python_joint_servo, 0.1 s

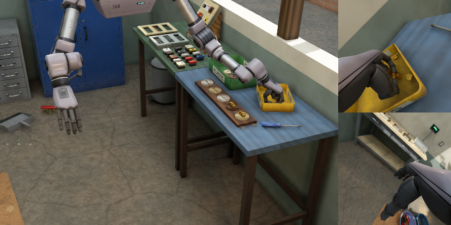R joints 25 25 93 25 -81 1, 592 -424 998, 0 0 -100, 100 0 0, 96, tips 15 -12 123, 26 105 124, 5 106 125, -16 106 122, -40 102 103. L joints 15 25 56 -9 -52 64, 485 592 774, 1 0 -100, -47 -88 0, 5, tips 14 -32 108, 22 -58 109, 5 -45 63, -12 -43 56, -28 -40 51. Torso joints 519. Base. Camera 1955 -669 1820, -78 36 -50, 42 91 0
right.servo_j([0.441, 0.443, 1.619, 0.438, -1.409, 0.020])
right.gripper.move(0.096)
right.move_thumb(0.015, -0.012, 0.123)
right.move_index(0.026, 0.105, 0.124)
right.move_middle(0.005, 0.106, 0.125)
right.move_ring(-0.016, 0.106, 0.122)
right.move_little(-0.040, 0.102, 0.103)
left.servo_j([0.259, 0.439, 0.972, -0.158, -0.905, 1.121])
left.gripper.move(0.005)
left.move_thumb(0.014, -0.032, 0.108)
left.move_index(0.022, -0.058, 0.109)
left.move_middle(0.005, -0.045, 0.063)
left.move_ring(-0.012, -0.043, 0.056)
left.move_little(-0.028, -0.040, 0.051)
torso.move(0.519)
base.move(0.000, 0.000, 0.000)

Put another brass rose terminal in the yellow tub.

right.servo_j([0.440, 0.444, 1.620, 0.439, -1.409, 0.021])
left.servo_j([0.259, 0.435, 0.964, -0.159, -0.906, 1.123])
left.gripper.move(0.006)
left.move_index(0.022, -0.060, 0.110)
left.move_middle(0.005, -0.044, 0.063)
left.move_ring(-0.012, -0.042, 0.056)
left.move_little(-0.027, -0.040, 0.051)
